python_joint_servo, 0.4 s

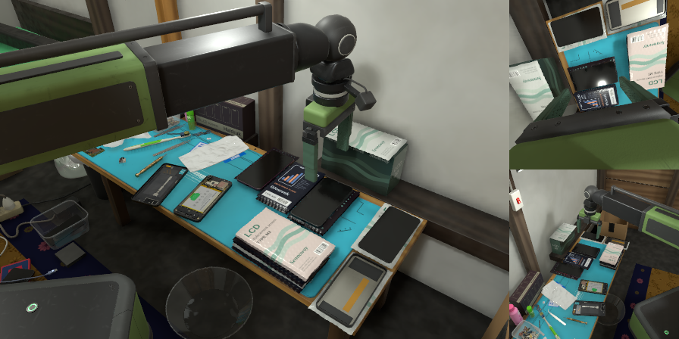R joints 66 189 2 -86 -110, 348 -663 151, 5 -5 -100, -69 72 -8, 110. Torso joints 224. Camera -300 -461 635, 79 -6 -61, -10 -99 -3
arm.servo_j([1.158, 0.189, 0.027, -1.501, -1.925])
arm.gripper.move(0.110)
torso.move(0.224)

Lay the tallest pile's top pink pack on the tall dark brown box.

arm.servo_j([1.218, 0.103, 0.006, -1.565, -1.984])
